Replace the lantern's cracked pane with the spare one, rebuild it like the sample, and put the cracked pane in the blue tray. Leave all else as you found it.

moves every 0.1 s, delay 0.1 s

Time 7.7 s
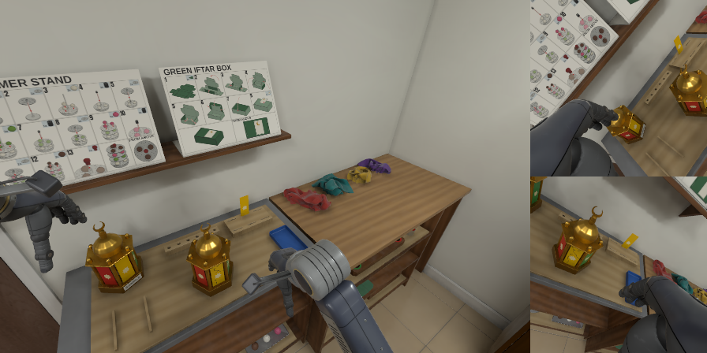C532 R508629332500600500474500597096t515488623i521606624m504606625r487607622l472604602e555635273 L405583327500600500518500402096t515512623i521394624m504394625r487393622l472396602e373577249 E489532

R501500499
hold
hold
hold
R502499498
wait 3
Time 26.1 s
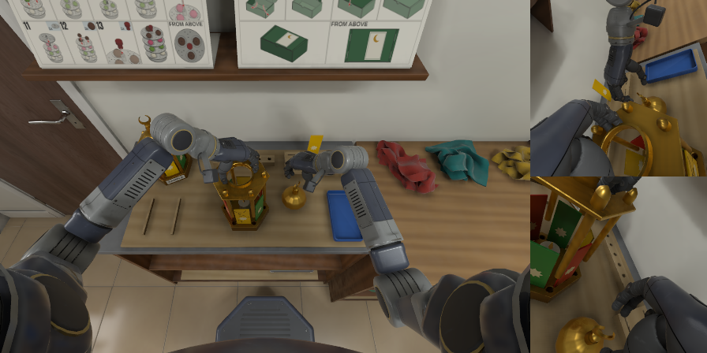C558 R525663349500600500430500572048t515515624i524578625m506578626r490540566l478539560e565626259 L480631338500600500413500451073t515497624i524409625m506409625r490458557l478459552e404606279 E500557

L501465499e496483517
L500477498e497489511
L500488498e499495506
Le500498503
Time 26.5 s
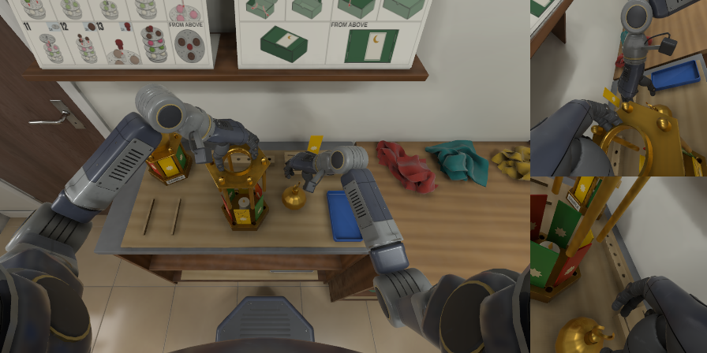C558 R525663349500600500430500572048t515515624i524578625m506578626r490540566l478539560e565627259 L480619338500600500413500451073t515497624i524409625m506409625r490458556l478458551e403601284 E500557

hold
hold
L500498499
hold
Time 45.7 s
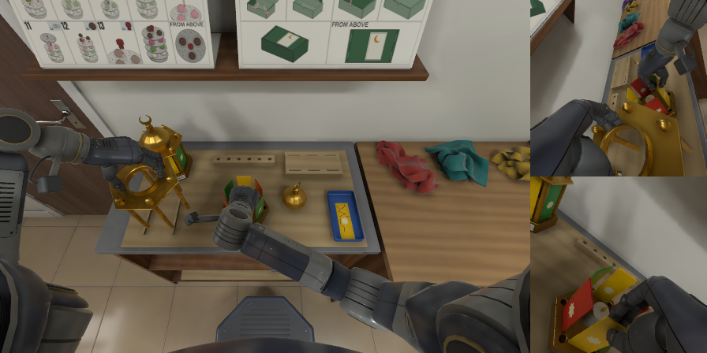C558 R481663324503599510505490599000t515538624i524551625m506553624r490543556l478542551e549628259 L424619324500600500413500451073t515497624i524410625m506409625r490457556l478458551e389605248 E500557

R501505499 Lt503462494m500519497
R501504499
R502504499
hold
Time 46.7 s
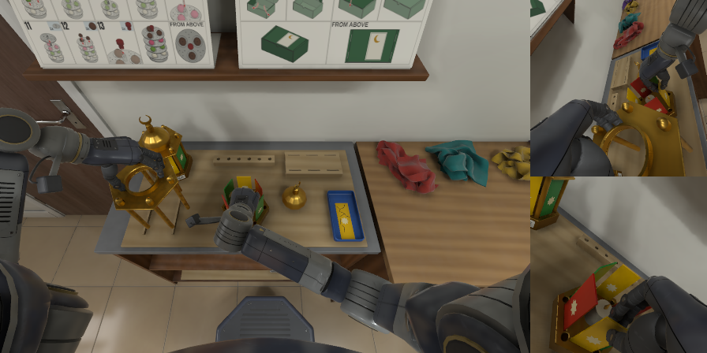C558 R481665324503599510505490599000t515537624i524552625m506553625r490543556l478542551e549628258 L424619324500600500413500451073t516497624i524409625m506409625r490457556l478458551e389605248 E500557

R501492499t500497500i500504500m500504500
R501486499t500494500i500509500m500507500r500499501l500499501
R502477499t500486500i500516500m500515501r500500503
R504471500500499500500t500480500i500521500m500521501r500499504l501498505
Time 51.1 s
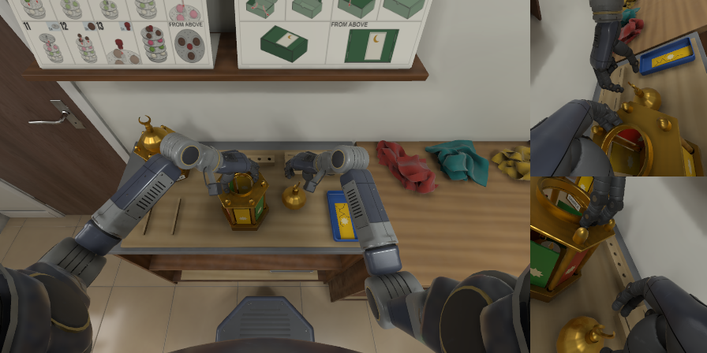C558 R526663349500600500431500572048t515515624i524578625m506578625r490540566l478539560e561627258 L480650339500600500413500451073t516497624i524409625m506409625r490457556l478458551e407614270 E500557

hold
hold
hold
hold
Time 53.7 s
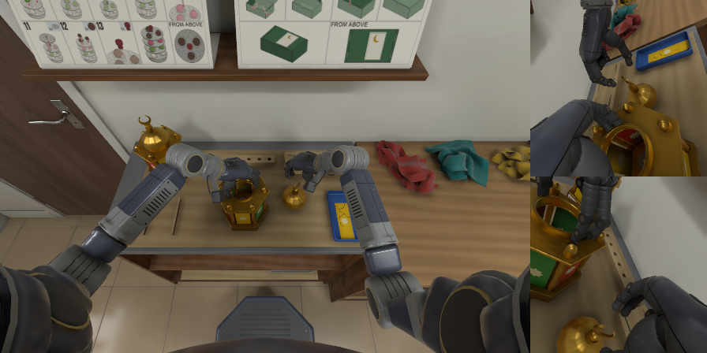C558 R526663349500600500431500572048t515515624i524578625m506578625r490540566l478539560e561627258 L481657338500600500413500451073t515497624i524410626m506409625r490457556l478458551e409616267 E500557

R500504499500498500500t500502500i500499500m500498500 Lt502465496i498518499m500517497
R499510500500497501500t500505500i500495500m500495500 L500500499t501484500i499508500m500508499
R499518500m500495500 Lt500501500i500499500m500499500
R500525499t500505500i500495500m500495500 Lt500501500i500498500m500498500
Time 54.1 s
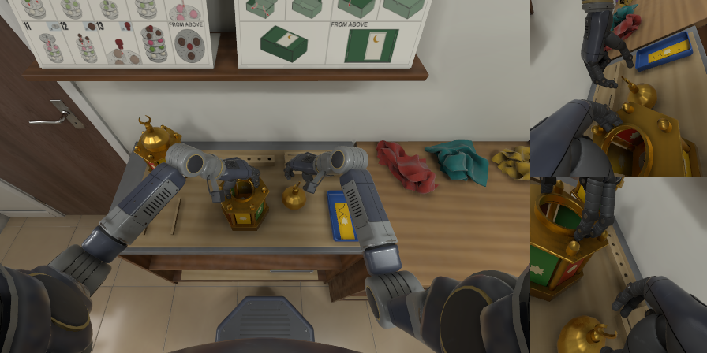C558 R525666349499600500429500570043t515518624i524576625m506575625r490540566l478539560e561627258 L481657338500600500413500451074t515498624i524410626m506409625r490457556l478458551e409616268 E500557

R500528498t500504500i500495500m500495500 Lt500502500i500497500m500497500
R500527498t500504500i500496500m500495500 L500498498t500503500i500496500m500496500
R500521499t500504500i500496500m500495500 L500493498t500510499i500490499m500491500r500501502l500501501
R500513499t500504500i500496500m500495500 L500486499t500513498i500489499m500488500r500500504l501502505
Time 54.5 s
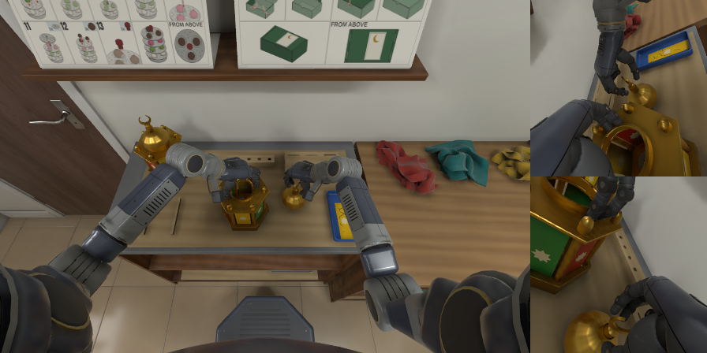C558 R525678349499600499429500570032t515523624i524570625m506569625r490540566l478539560e560628257 L481657338500600500413500451082t515502624i524405626m506405625r490457556l478458551e409616268 E500557

R500505499t500504500i500496500m500495500 L498475499t500509499r500501504l500501503
Rt500504500i500496500m500495500 L494468497i499496499r500502506l501502505e489489509
Rt500504500i500496500m500495500 L482473494r500502505l500501504
Rt500505500i500496500m500495500 L468483491r500501504
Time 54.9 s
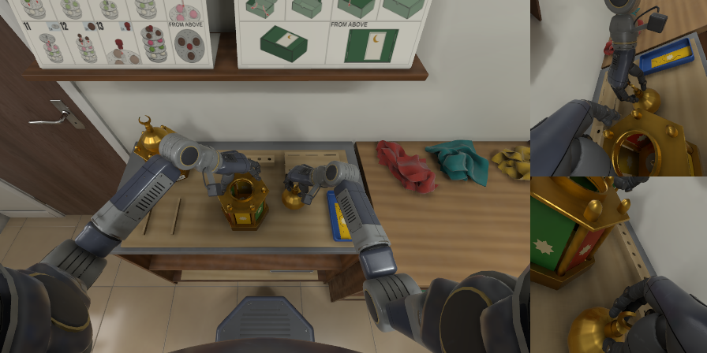C558 R525681349499600500429500570023t515527624i524566625m506564626r490540566l478539560e560628257 L479647338500600500413500451096t515513623i524395625m506394625r490458561l478460555e406613270 E500557

Rt500505500i500495500m500494500 L457491487l500500502
Rt499500500i500495500m500500499 L450495485r500500502
Ri500495500 L448496485l501500501e485497469
Rt500500499i500497500 L448497485
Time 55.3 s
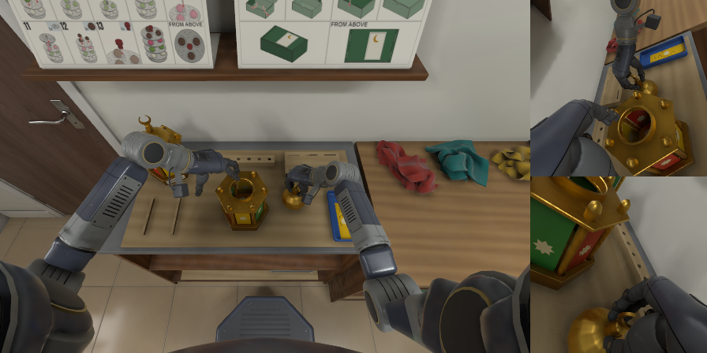C558 R525680349499600500429500570017t515528625i524560626m506561626r490540566l478539560e560628257 L459642333500600500413500451096t515513623i523396625m506394625r490460565l478461559e399613256 E500557

Rt501510498i499498499m500494499r500500499l501500499 L448497485
Rt502518495i499495497m500491497r500500497l501500497 L448497486
Rt502522493i498493497m500489496 L451497486
R501499499i498492497r500500497l501500497 L456497487e491492483
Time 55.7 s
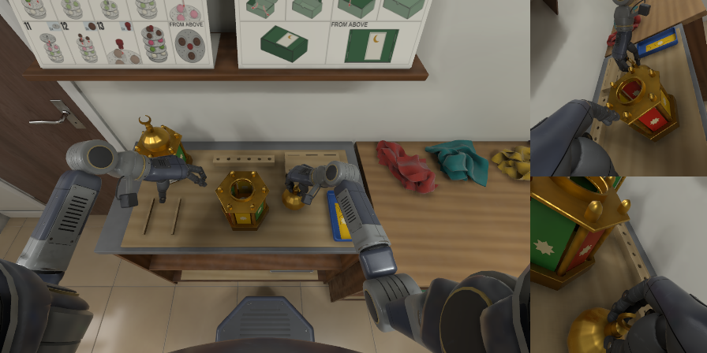C558 R525681349499600500429500570014t516530624i524559625m506560625r490540564l479539558e560628257 L436641327500600500413500451096t515513623i523396625m506394625r490460566l479461559e395611244 E500557

R501495499r500500497l501500497 L468497491e492492489
R501490499t501519494r500500497 L481498494e495495495
R501482500m499489495r500500497l500500498 L492499497
R501477499r500500497l500500498
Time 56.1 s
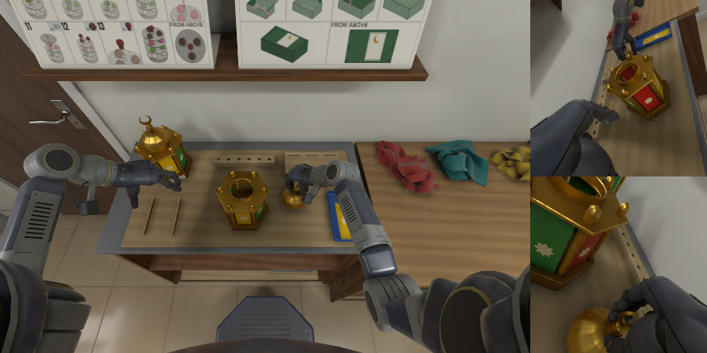C558 R525678349499600500429500570014t516531624i523559625m506560626r490540561l479539555e560628257 L424641324500600500413500451096t515513623i523396625m506394625r490460566l479461559e393609241 E500557

R501480499
R501487499r500501498l500501498
R501493499
hold
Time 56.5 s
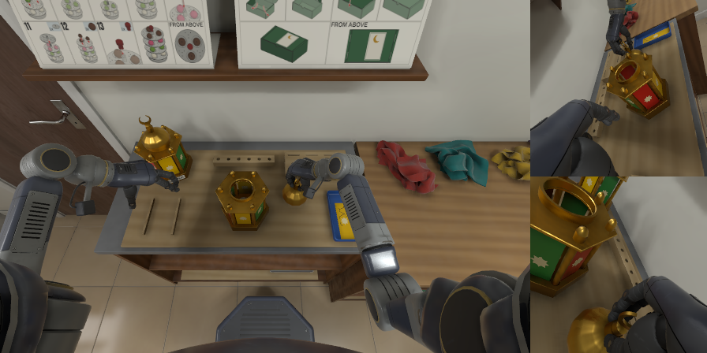C558 R525671349499600500429500570014t516531624i523559625m506560625r490540559l479539553e560628258 L423640324500600500413500451096t515513623i523396625m506394625r490460566l479461559e393609241 E500557

Rr500501499l500501499
hold
R500498499
R500492499500502500500i499492497r499501499l500501499
R499485498501504500500
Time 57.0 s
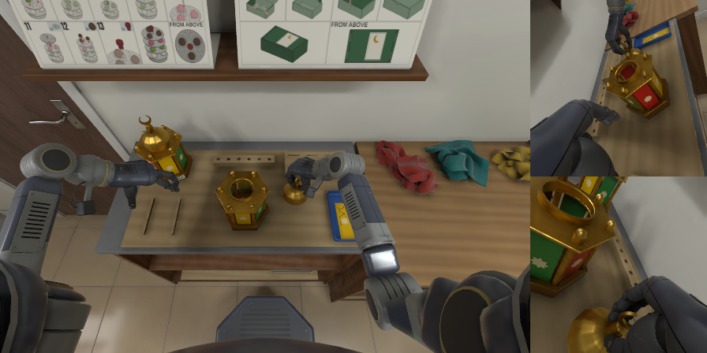C558 R525670349499600500429500570014t516531624i523559625m506560625r490541557l478541551e560628258 L424640324500600500413500451096t515513623i523396625m506394625r490460566l479461559e393609241 E500557

R497473497501508500500
R495460497500511500500r500501499
R494451497500514499500
R493448497500515499500
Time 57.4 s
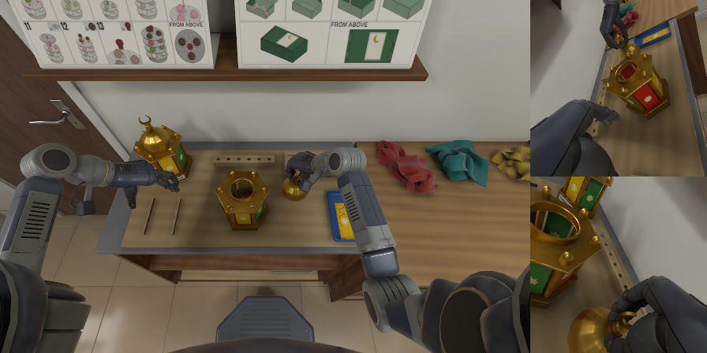C558 R524657349500600500439499579014t516531624i524559625m506560625r490542556l478542550e560628258 L424640324500600500413500451096t515513623i523396625m506394625r490460566l479461559e393609241 E500557

R489449496500516500500
R484453495501517500500
R472466492501517500500
R460479489500517501500
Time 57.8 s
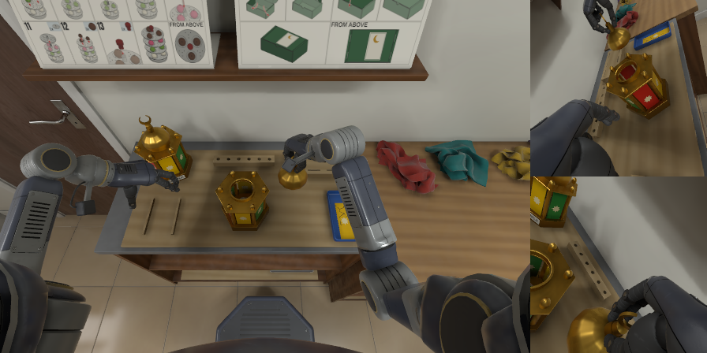C558 R519638347501600501458499591014t516531624i524559625m506560625r490543556l478542550e559626263 L424640324500600500413500451096t515513623i523396625m506394625r490460566l479461559e393609241 E500557

R452490487500517501500
R450496486500516500500
R450499486500515500500e479490523
R452499487501515500500t500518494m500488494e477489523
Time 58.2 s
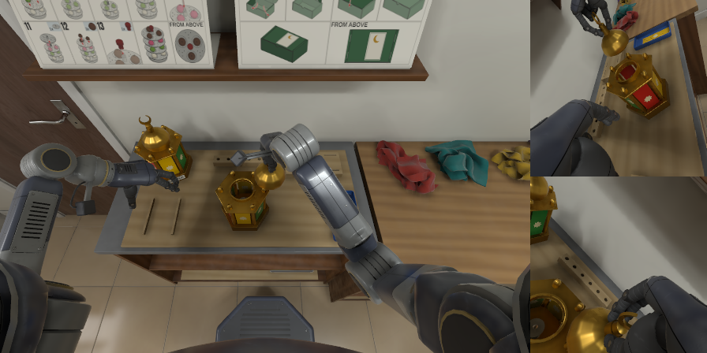C558 R496632342501600502484499599014t516531624i524559625m506560625r490543556l478542550e550623274 L424640324500600500413500451096t515513623i523396625m506394625r490460566l479461559e393609241 E500557

R462502489501512500500
R474506491500509501500
R487510495500505501500
R496511498
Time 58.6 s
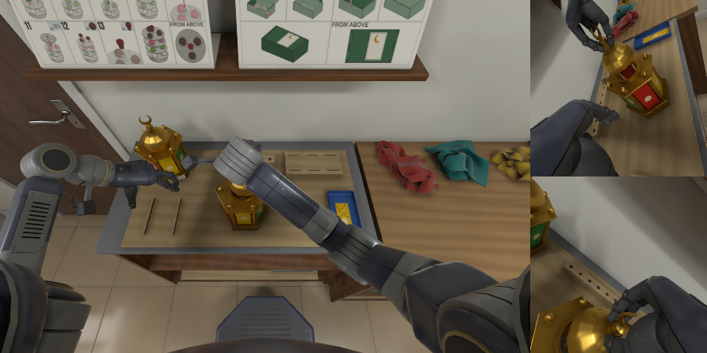C558 R481635338501600502500498600014t515531624i524559625m506560625r490543556l478542550e543620278 L424641324500600500413500451096t515513623i523396625m506394625r490460566l479461559e394609241 E500557

R500507498
hold
hold
hold
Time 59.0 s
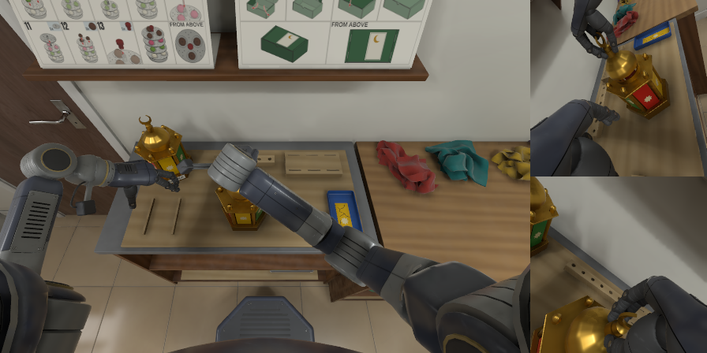C558 R480637338501600502501498600014t515531624i524559625m506560625r490543556l478542550e543620278 L424640324500600500413500451096t515513623i523396625m506394625r490460566l479461559e393609241 E500557

R502500499
R502501500499500500500
R502503500
R502503500
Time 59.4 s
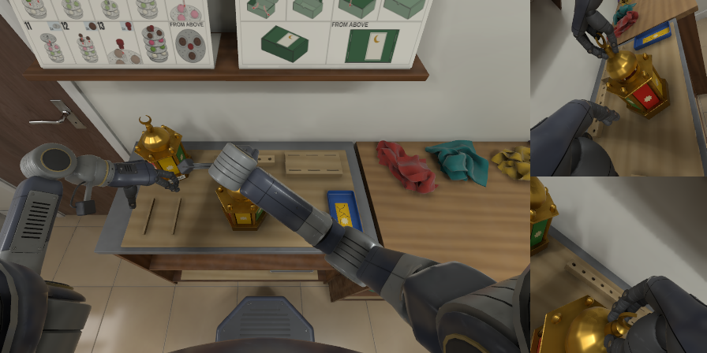C558 R481638339501600501501499600014t515531624i524559625m506560625r490543556l478542550e543621278 L424640324500600500413500451096t515513623i523396625m506394625r490460566l479461559e393609241 E500557

R501504499
R501504499
R501504498
R501503499
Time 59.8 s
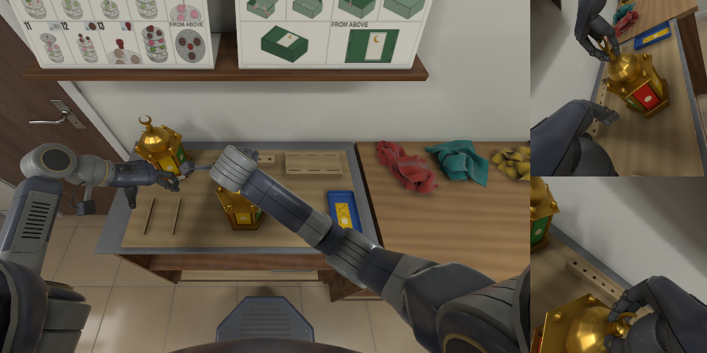C558 R481640339501600501501499600014t515531624i524559625m506560625r490543556l478542550e544621277 L424640324500600500413500451096t515513623i523396625m506394625r490460566l479461559e393609241 E500557

R501502499
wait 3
Rt500509498i499497499m500493497
R501498499t501500500i500499500m500499500
Rt500499500i500502500m500502500
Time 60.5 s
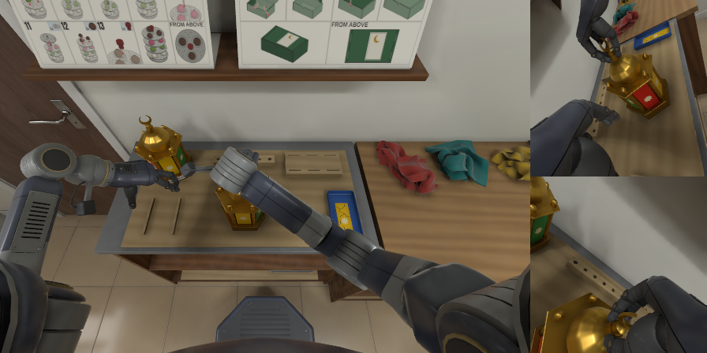C558 R481641339501600501501499600015t515530624i524559625m506560625r490543556l478542550e544621276 L424640324500600500413500451096t515513623i523396625m506394625r490460566l479461559e393609241 E500557

R501498499t500498500i500503500m500503500
R501497499t500497500i500504500m500504500
R501496499t500493500i500508500m500509500r500499502l500499501
R501493498t500486500i500516501m500516500r500498506l501498505
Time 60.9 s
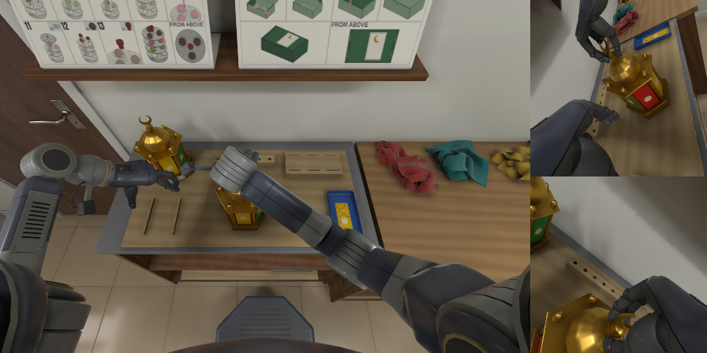C558 R481640339501600501501499600022t516527625i524563625m506564626r490543556l478542550e544621277 L424640324500600500413500451096t515513623i523396625m506394625r490460566l479461559e393609241 E500557

R501488498t500479500i500523501m500522500r500499505l500499504
R501478499t499480500i500523500m500522500r500499503l501498504
R502470499r500500502l500499504
R502466499r500500502l501499504
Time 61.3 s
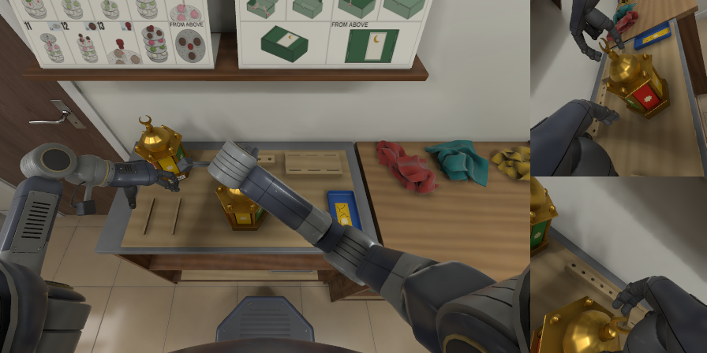C558 R481635339501600501501499600063t515508625i524585626m506586626r490541561l478540555e543620279 L424640324500600500413500451096t515513623i523396625m506394625r490460566l479461559e393609241 E500557

R504467498r500500502l500500503
R512475496500498500500r500500502
R523484494500496500500r500500502l500500501
R536493492499493500500r500500502e522509491
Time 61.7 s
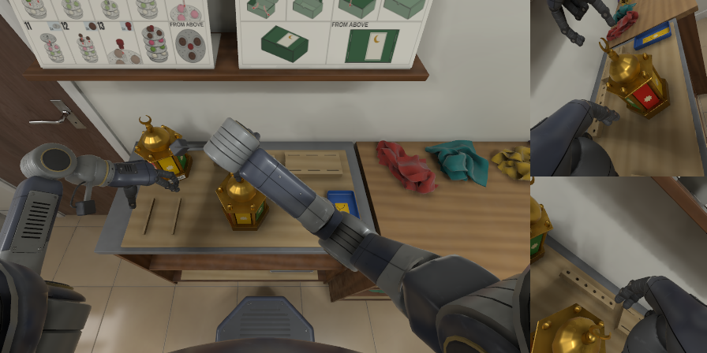C558 R484621338501600502499498600076t514501625i524592625m506592626r490541564l478539559e543617283 L424641324500600500413500451096t515513623i523396625m506394625r490460566l479461559e394609241 E500557

R545498490499491500500e529513483
R549500489499491500500r500500501
R549500489499491500500
R545500490500491500500
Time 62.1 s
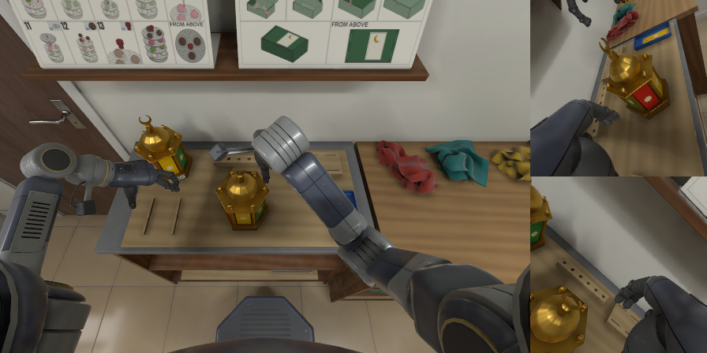C558 R503620334501600500486500599076t514501625i524592625m506592626r490541565l478539559e554623273 L424640324500600500413500451096t515513623i523396625m506394625r490460566l479461559e393609241 E500557

R539500491500492500500
R528501493499495500500
R517500496500497500500
R508500498500498500500
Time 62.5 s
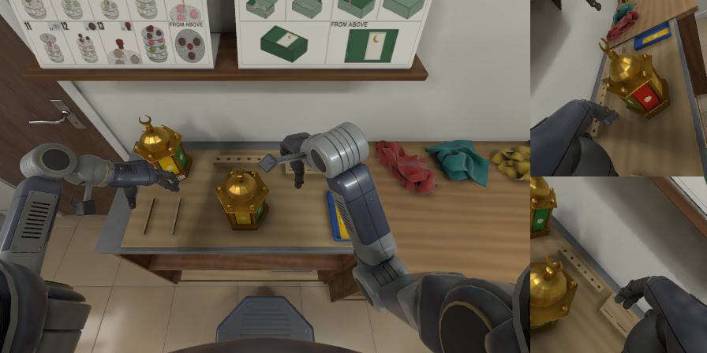C558 R517620331500600500476500597076t514501625i524592625m506592626r490541566l478539559e557626265 L424640324500600500413500451096t515513623i523396625m506394625r490460566l479461559e393609241 E500557

R503500499
hold
hold
hold
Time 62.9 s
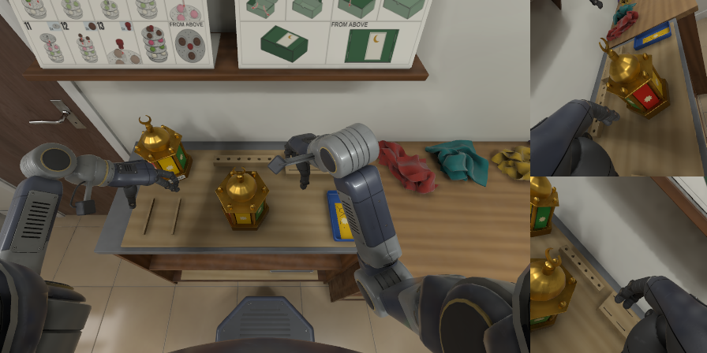C558 R518620331500600500475500597076t514501625i524592625m506592626r490541566l478539559e557626264 L424640324500600500413500451096t515513623i523396625m506394625r490460566l479461559e393609241 E500557

hold
hold
hold
hold
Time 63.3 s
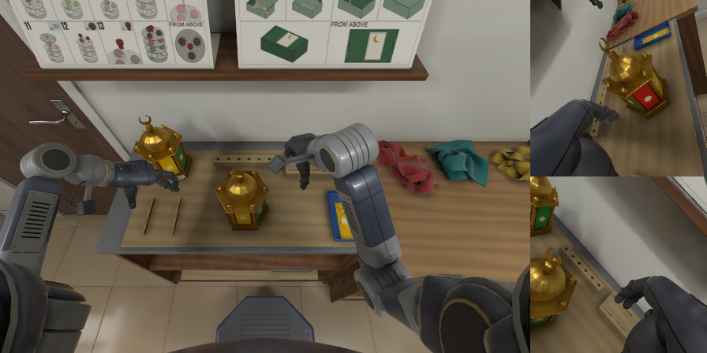C558 R518620331500600500475500597076t514501625i524592625m506592626r490541566l478539559e557626264 L424640324500600500413500451096t515513623i523396625m506394625r490460566l479461559e393609241 E500557

hold
hold
hold
hold
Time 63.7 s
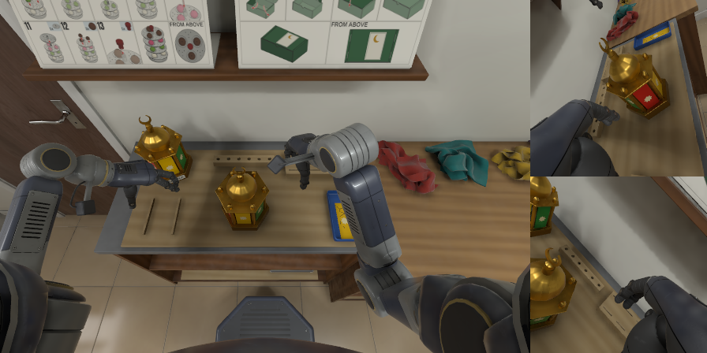C558 R518620331500600500475500597076t514501625i524592625m506592626r490541566l478539559e557626264 L424640324500600500413500451096t515513623i523396625m506394625r490460566l479461559e393609241 E500557

done
